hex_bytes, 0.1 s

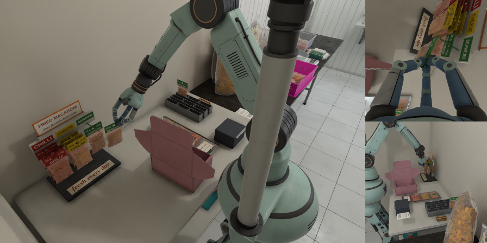R -247 600 752, -54 80 -27, -66 -19 73, 0, tips 0 -10 146, 7 4 146, -5 4 146. Base. Camera 837, 1 62 78, 100 -1 0

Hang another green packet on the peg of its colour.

86381F88C849807794FFF800800800800800800800800800800800800
